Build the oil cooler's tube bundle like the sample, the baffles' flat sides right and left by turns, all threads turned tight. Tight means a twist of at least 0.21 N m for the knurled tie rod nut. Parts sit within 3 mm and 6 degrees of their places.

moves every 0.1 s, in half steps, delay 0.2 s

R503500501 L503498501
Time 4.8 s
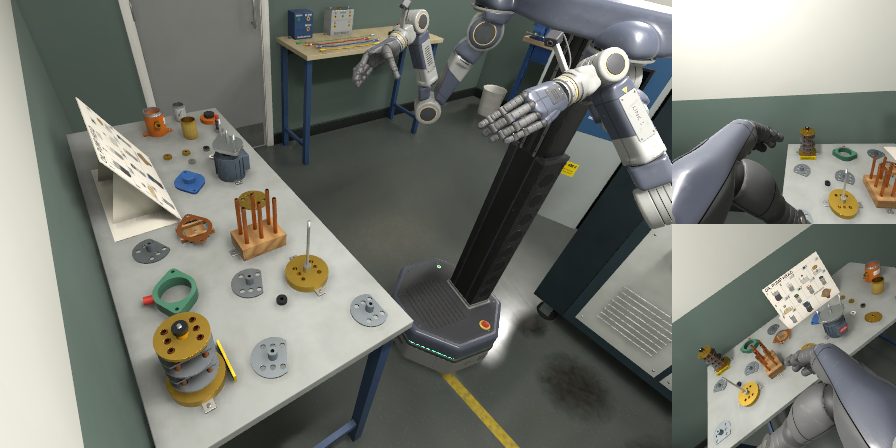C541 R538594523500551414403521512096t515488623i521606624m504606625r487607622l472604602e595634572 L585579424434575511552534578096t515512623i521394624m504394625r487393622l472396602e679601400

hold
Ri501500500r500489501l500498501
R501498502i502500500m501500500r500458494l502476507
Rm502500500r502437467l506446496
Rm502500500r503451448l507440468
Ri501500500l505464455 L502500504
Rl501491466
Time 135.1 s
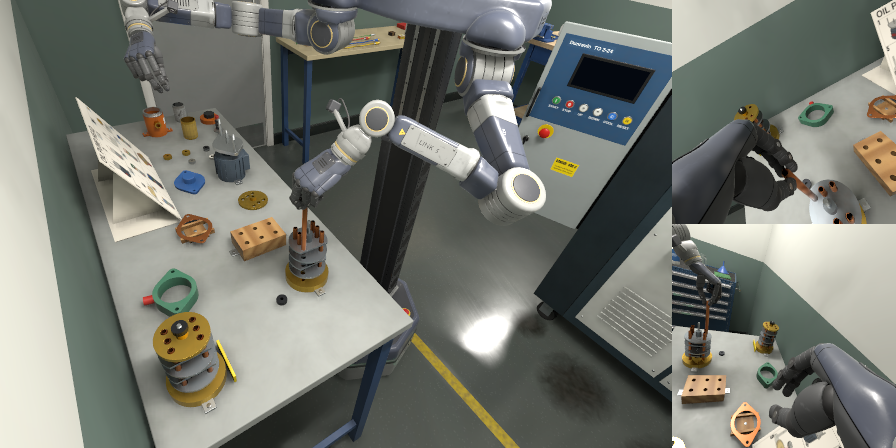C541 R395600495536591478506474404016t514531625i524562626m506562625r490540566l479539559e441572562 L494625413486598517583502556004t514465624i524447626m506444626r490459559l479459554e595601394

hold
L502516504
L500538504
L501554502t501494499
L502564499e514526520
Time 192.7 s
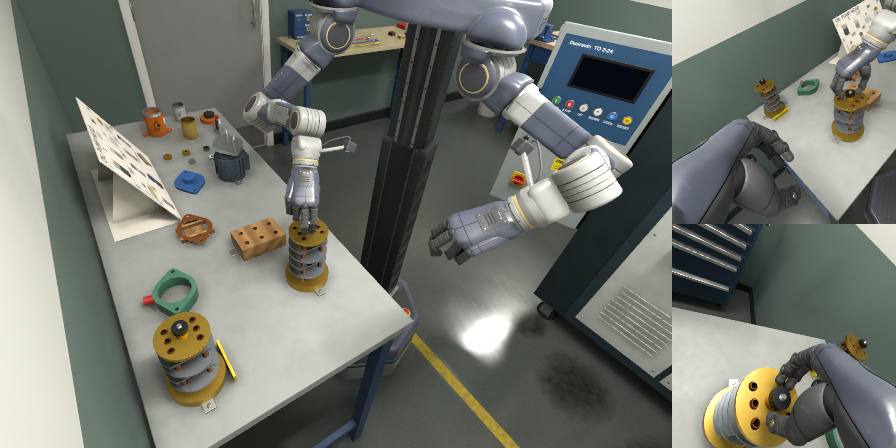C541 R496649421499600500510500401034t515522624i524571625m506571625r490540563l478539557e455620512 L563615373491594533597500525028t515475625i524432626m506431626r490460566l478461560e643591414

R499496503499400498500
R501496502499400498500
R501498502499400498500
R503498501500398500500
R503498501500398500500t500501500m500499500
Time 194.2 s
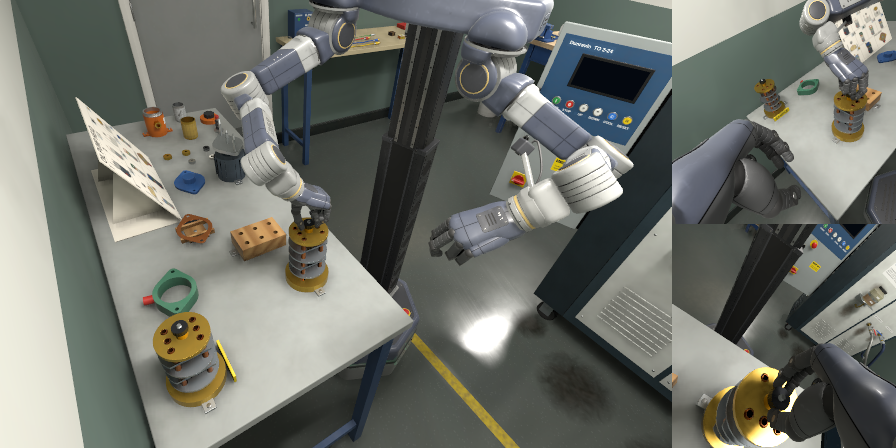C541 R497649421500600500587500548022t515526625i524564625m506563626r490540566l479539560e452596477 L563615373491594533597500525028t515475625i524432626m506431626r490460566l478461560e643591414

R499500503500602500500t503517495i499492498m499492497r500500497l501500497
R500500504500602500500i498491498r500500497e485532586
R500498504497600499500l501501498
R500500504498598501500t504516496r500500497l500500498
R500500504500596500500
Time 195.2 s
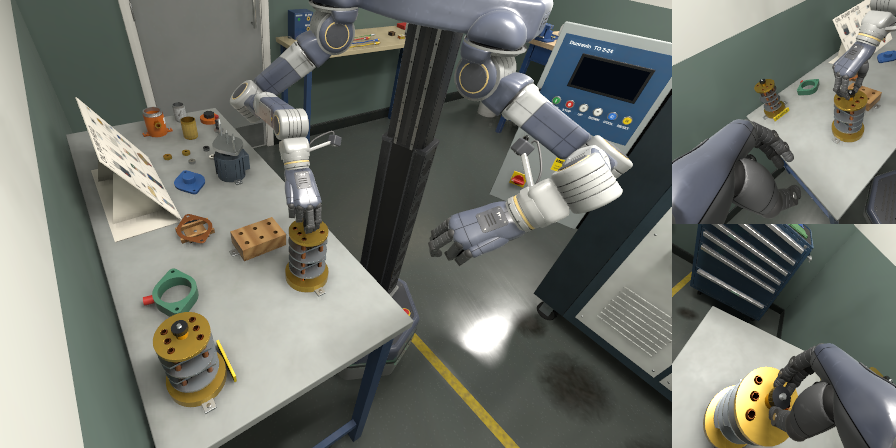C541 R496649421500600501525501403019t515529624i524564625m506563625r490541558l479540553e450616512 L563615373491594533597500525028t515475625i524432626m506431626r490460566l478461560e643591414

R501500502501602502500
R501500502501602502500t503517495r499502499l500501499
R501498502499584503500e547504434
R501498502499544503500
hold
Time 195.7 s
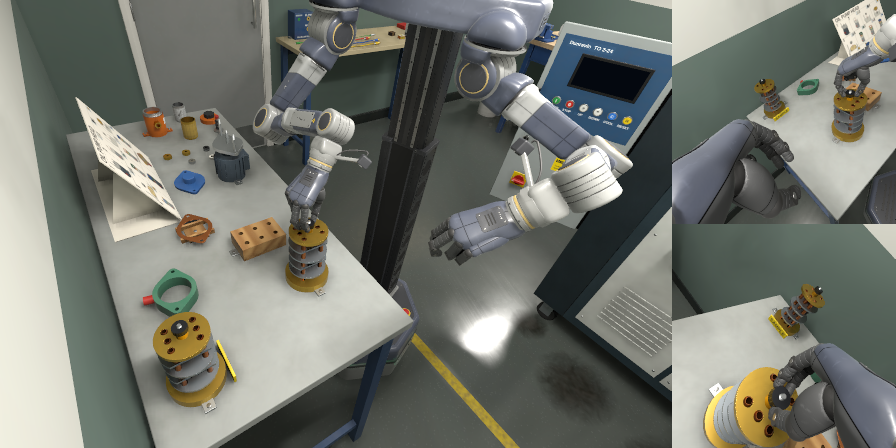C541 R496649421501600500436501423019t515529624i524563625m506562625r490542556l478541551e467626499 L563615373492594533597500524028t515475625i524432626m506431626r490460566l478461560e643591414

hold
hold
R501498502500504500500t502510498i499495499m500496499
R501498502500506500500t500501500i500499500m500499500
R501498502500500500500t500499500i500501500m500501500
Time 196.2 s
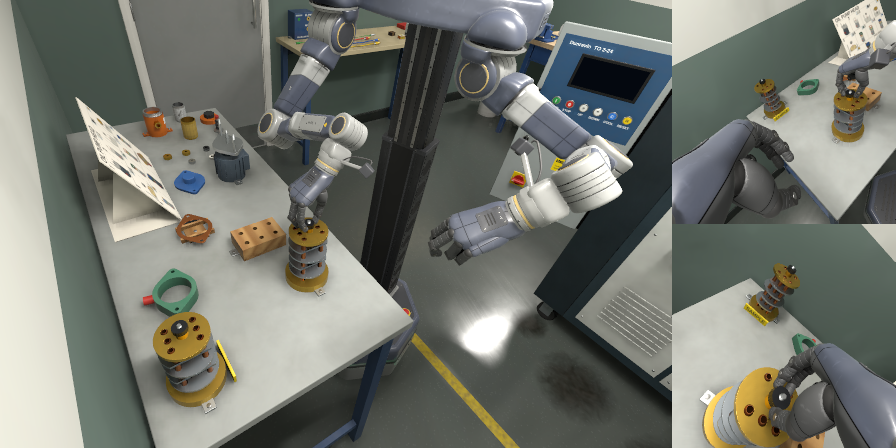C541 R496649421500600500423500437019t514529624i524563625m506562625r490543556l478542551e470626495 L563615373492594533597500524028t515475625i524432626m506431626r490460566l478461560e643591414

R499500503500488500500t500498500i500503500m500503500
R499500503500454500500t501497500i500504500m500504500
R499500503500420500500t501495500i500506500m500507500r500499502l500499501e455496561
R500498504500406500500t501496500r500498504l500498504
R498498505499402498500t500498500r501497505l501497504e440474559
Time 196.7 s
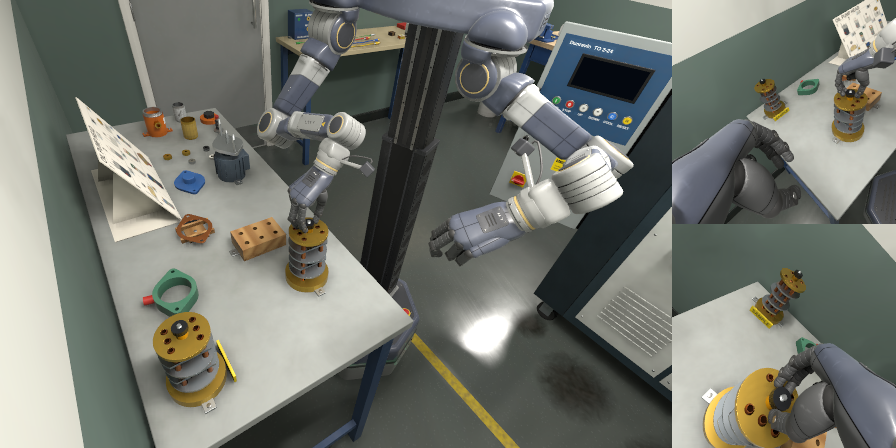C541 R496649421500600500432500427026t514525625i524566626m506566625r490543556l478542551e468626498 L563615373491594533597500525028t515475625i524432626m506431626r490460566l478461560e643591414

R499498503499402498500r500499506l501499505
R499500503500402500500
R499500503500402500500m501500500r500501503l501500503
R499498503499402498500t500501500r500500502
R499498503499402498500r500500502l500500502
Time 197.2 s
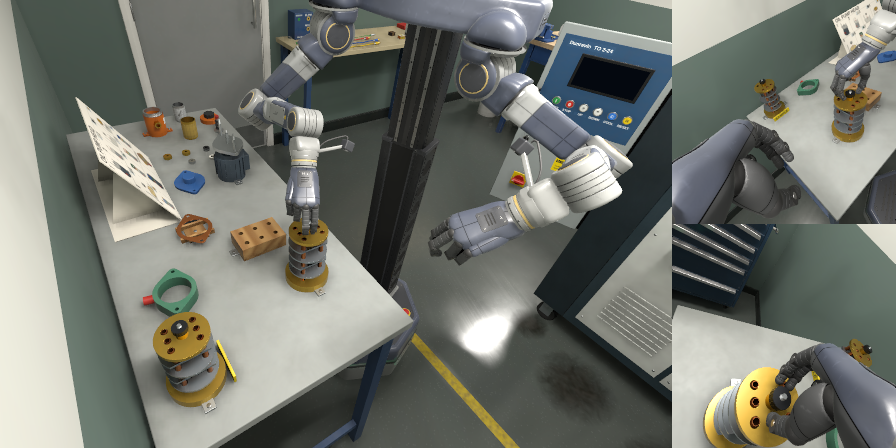C541 R496649421499600501516501401034t515522625i524571625m506571625r490541563l478539557e452618511 L563615373491594533597500525028t515475625i524432626m506431626r490460566l478461560e643591414

R498498501499402498500
R500496500501402497500r500499501l500500501
R501496502499402498500
R501498502499402498500
R502500504500402500500e521458409
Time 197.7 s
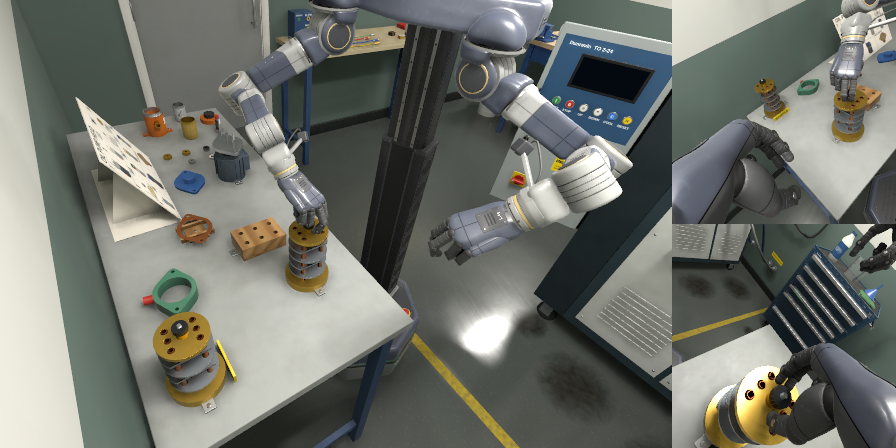C541 R496649421500600501588501453033t515523625i524571625m507571625r490541566l478539560e443604502 L563615373492594533597500525028t515475625i524432626m506431626r490460566l478461560e643591414

R502498504500402500500
R499498503498402501500
R501500502500402500500
R501498502500410500500e550462426
R499498503500444500500
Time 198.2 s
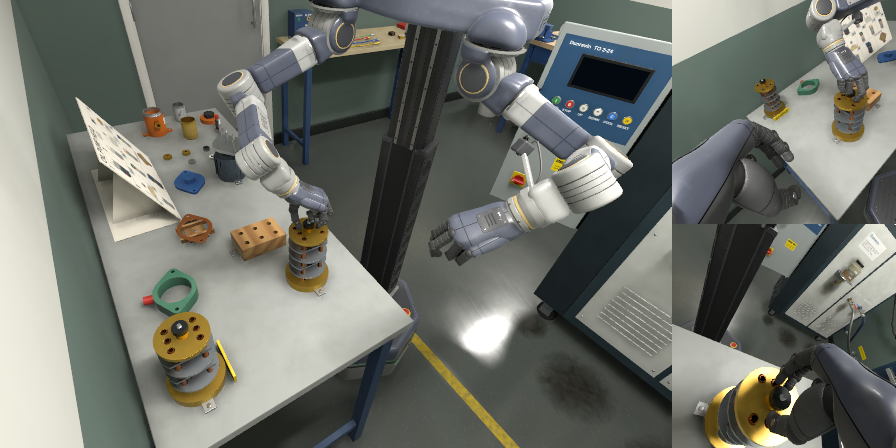C541 R496649421500600500591500542033t515523625i524571625m507571625r490540566l478539560e450595479 L563615373492594533597500525028t515475625i524432626m506431626r490460566l478461560e643591414

R497498504500480500500
hold
Rt500505500i500495500m500495500
Rt500506500
Rt500506500i500495500m500494500
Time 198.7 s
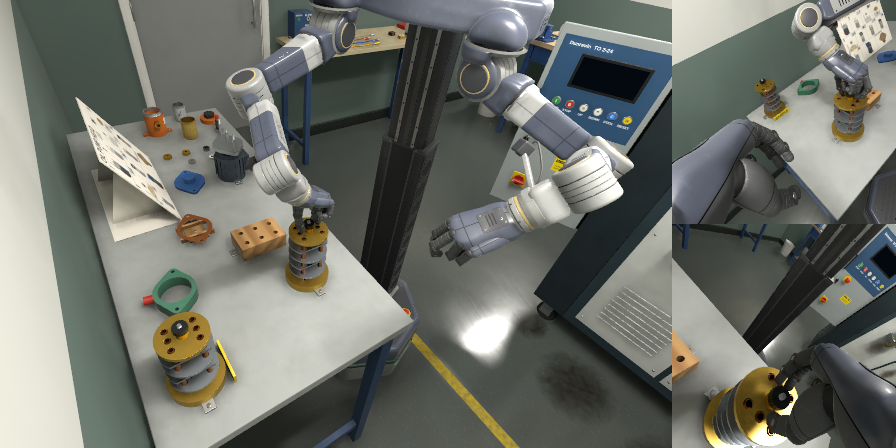C541 R496649421500600501564499577033t515523625i524571625m507571625r490540566l478539560e457590469 L563615373491594533597500525028t515475625i524432626m506431626r490460566l478461560e643591414

Rt500505500i500494500m500494500
Rt500500499i500497500m500499500
Rt501513496i499494498m499494497r500500499l500500499
Rt503526490i498488495m499489494r500500497l501500497
Rt503530489i498486495m499487494
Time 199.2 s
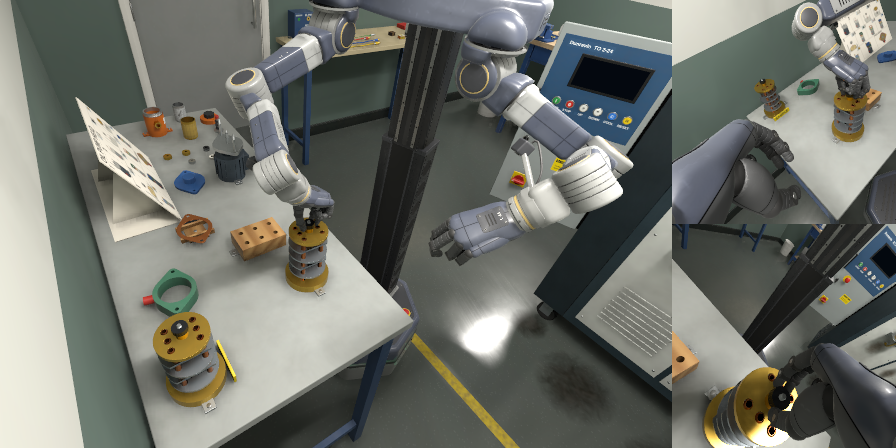C541 R496649421500600501564499577022t515528624i524565626m507565626r490540566l478539560e457590469 L563615373491594533597500525028t515475625i524432626m506431626r490460566l478461560e643591414

R500498504498508501500t503523492i498488496m500490496r500500497l501501497
R500498504498544501500r500500497
R500500504500584500500r500500497l501500498e457530562
R500500504499602498500t503525491m499489496r500500497l500500498
R500500504499606498500l500500498e455540592
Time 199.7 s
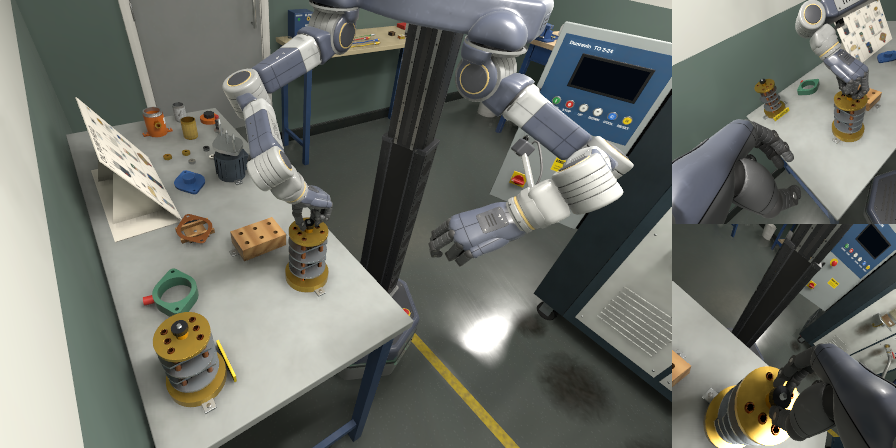C541 R496649421499600500580500560019t515530624i524564625m506564625r490540561l479540556e455592472 L563615373491594533597500524028t515475625i524432626m506431626r490460566l478461560e643591414

R502500504500606500500t504526490i498487496m499488495r500501497l500500498
R501500502500606500500t505528489i498486495l500501498
R501500502500604500500t506529488i497485495m500487494e483530587
R501498502500600500500t507532486i497483494m500485493r500501499l500501499
R501498502499584498500l500501499
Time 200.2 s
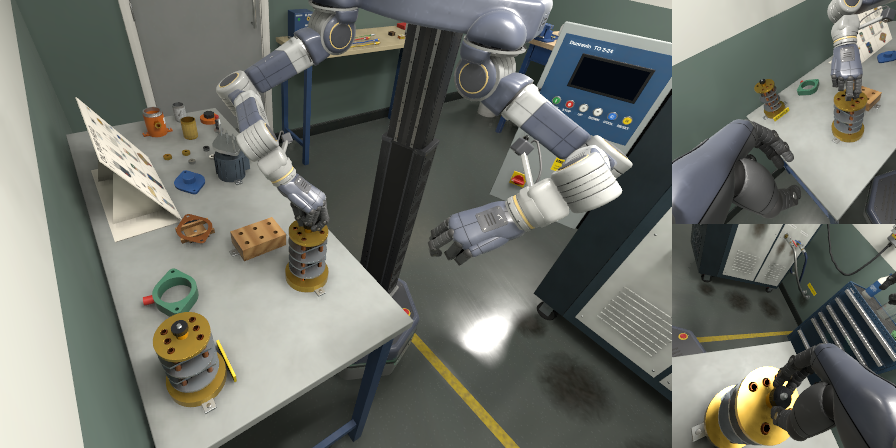C541 R496649421500600500594500466018t512531624i525564625m505563625r490541557l479540552e444602496 L563615373491594533597500525028t515475625i524432626m506431626r490460566l478461560e643591415

R501498502499566498500r499501499
R501498502500558500500t511532486i496485494r499501499
R501498502500556500500
R501498502500556500500t514532486r500501499e517524507
R499498503500556500500
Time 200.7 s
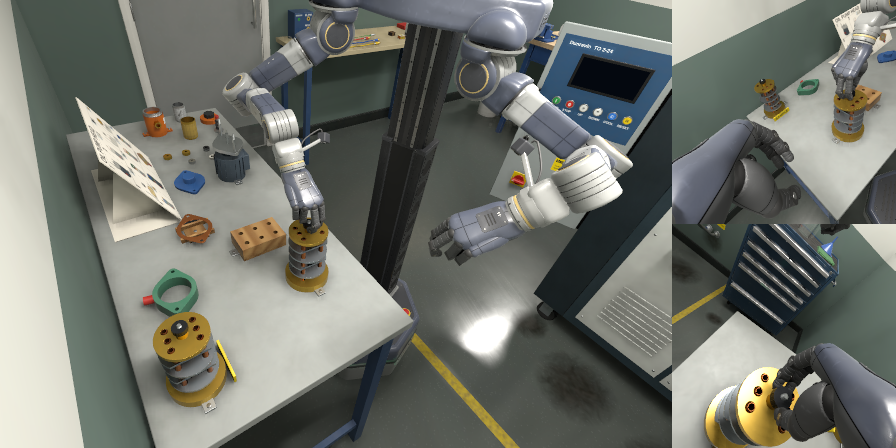C541 R497649422500600500551500414016t508531623i525562625m506564625r490542556l478542551e444609510 L563615373491594533597500525028t515475625i524432626m506431626r490460566l478461560e643591414

R499498503500558500500t516532486r500501500
R498498501500558500500
R498498501501558502500t518532486
R501498502501558502500e534526474
R501498502500558500500t519533485
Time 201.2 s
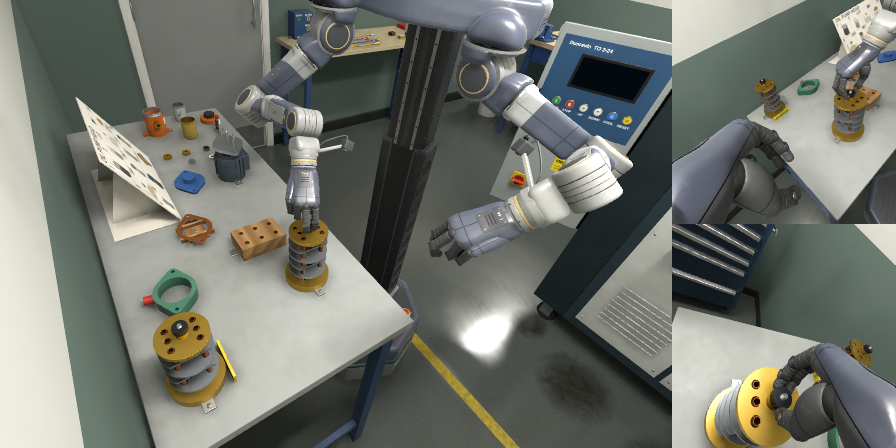C541 R497649422501600500501500400016t507531623i524562624m506564625r490543556l478542551e451617511 L563615373491594533597500525028t515475625i524432626m506431626r490460566l478461560e643591414

R499498503500558500500
R501498502500556500500t521533485i497485494
R503498501500554500500t522532485i496483494e531508455
R504498503500538500500
Rt523532485i496482493m500492497
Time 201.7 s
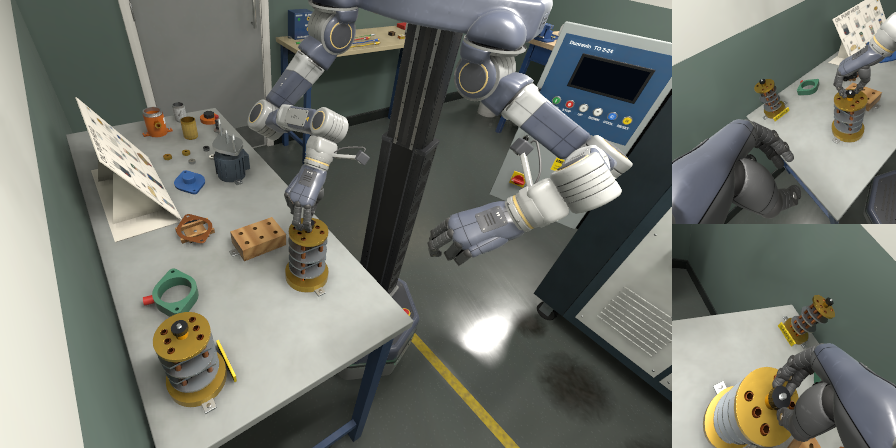C541 R496649422500600500451500413014t506533623i525563625m506560623r490543556l478542551e461624504 L563615373492594533597500524028t515475625i524432626m506431626r490460566l478461560e643591414

Rt511531487i496481494m500489496
hold
Rt511530487
R512498496500500500500t512518493i498486495m500496498r500499502l500500501
R512498496500500500500t510499500i499498498m500507501r500497503l501497503
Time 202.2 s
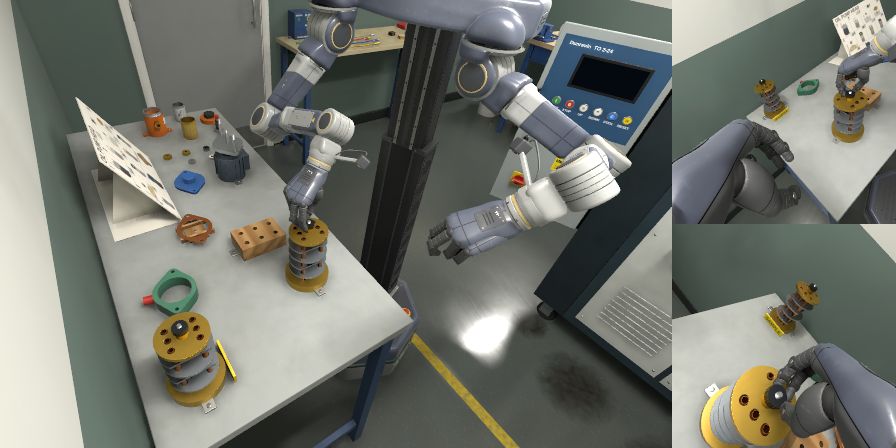C541 R495649422500600499441500419004t505540621i524563626m506554622r490543556l478542551e464624501 L562615373492594533597500524028t515475625i524432626m506431626r490460566l478461560e643591414

Rt507485503i500507500m501516503r500498508l501498507
R510498497502490499500t507483503i500508500m501517503r500499505l500499504
R510500497502454499500t510484503i499508500m501512502l500500502
R503502501503418501500t509492501i499503500m500504500r500500502l500500502e447478551
R498500505500400500500t504498500m499500500
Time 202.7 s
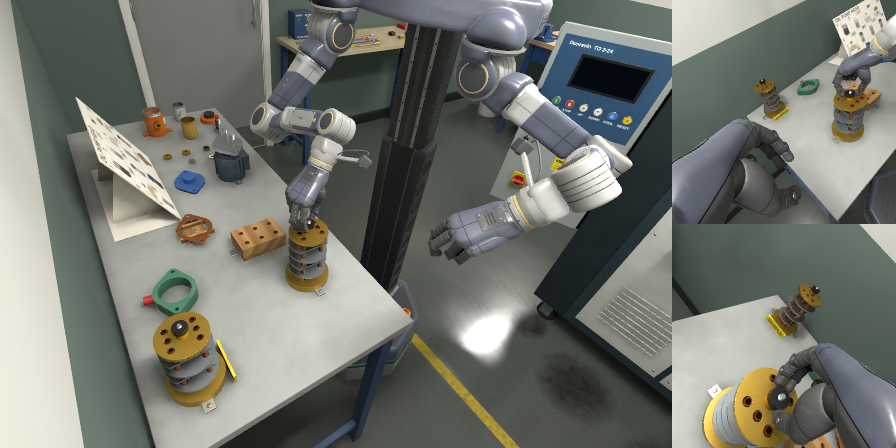C541 R496649421500600499442500418026t509527623i524569625m506568625r490540563l478539557e464624500 L563615373492594533597500525028t515475625i524432626m506431626r490460566l478461560e643591414

R496498506499394498500t500502500m500499500r500500502e429444541
R496500506499396498500m500499500r500500502l501500501
R497500504499402498500
R500498500499430498500
R500496500497464499500
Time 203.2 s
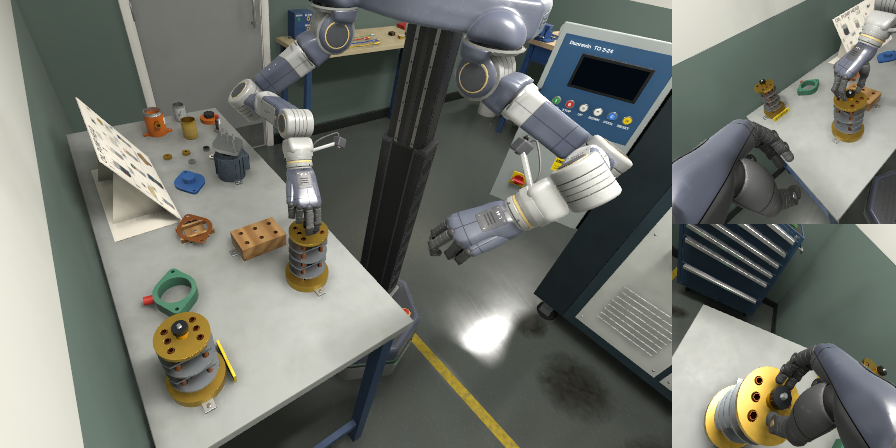C541 R496649422499600501534501406035t515522624i523572625m506572625r490540566l479539559e448613511 L563615373492594533597500525028t515475625i524432626m506431626r490460566l478461560e643591414

hold
R498498505
hold
Rt500501500i500499500m500498500
Rt500505500i500495500m500495500
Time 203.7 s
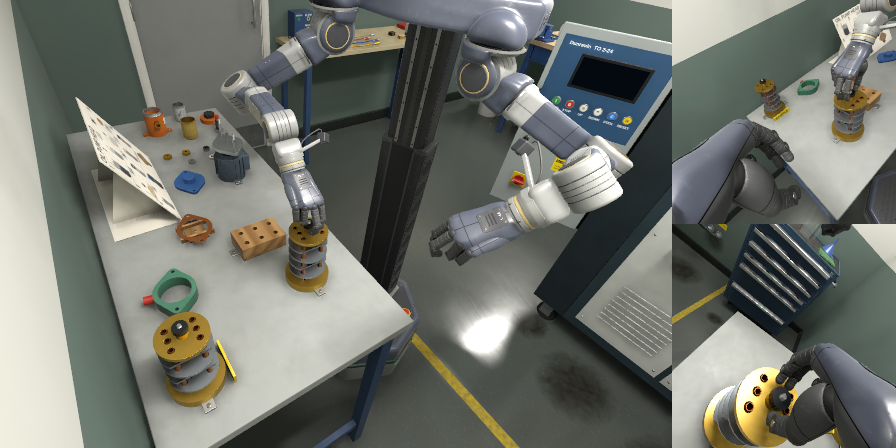C541 R496649421500600500556500417034t515522624i523572625m506572625r490540566l479539559e443607510 L563615373491594533597500525028t515475625i524432626m506431626r490460566l478461560e643591414

Rm500495500
Rt500504500i500495500m500495500
Rt500504500i500495500m500495500
Rt500504500i500495500m500495500
Rt500502499i500499499m500498499
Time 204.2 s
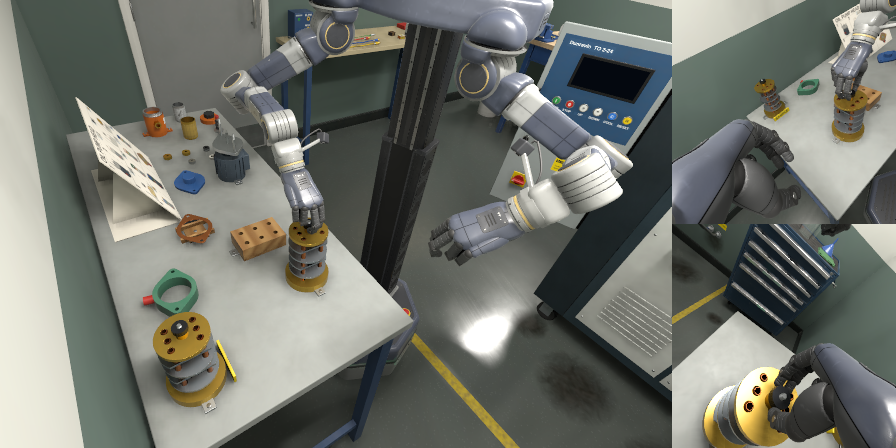C541 R496649421500600500556500417024t515527624i523566625m506566626r490540566l479539559e443607510 L563615373491594533597500525028t515475625i524432626m506431626r490460566l478461560e643591414

Rt501515495i499493497m500492496r500500498l500500499
Rt503528489i498487495m499487493r500500497l500500497
Rt504533486i498484494m499483492r500500497
Rr500500497l501501497
R499498503500516500500i497484495r500500497
R502498504500538500500t503531487r500500497l501501498
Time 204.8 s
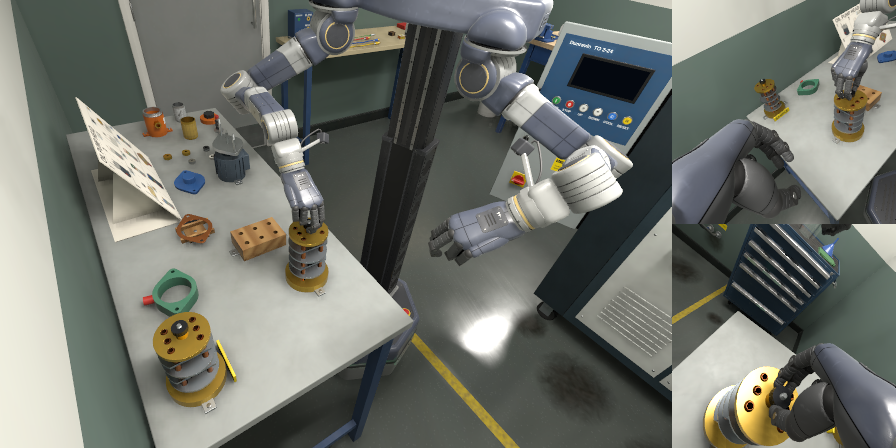C541 R496649422500600500556500417018t515531623i524563625m506564625r490540563l479539557e443607510 L563615373491594533597500525028t515475625i524432626m506431626r490460566l478461560e643591414

R502498504500550500500r500500497l500500498
R501498502500552500500
R498498501500554500500t509531487r500501497l500500498e524530495
R498498501500556500500
R496498502500556500500t514531487m499482492l500501498
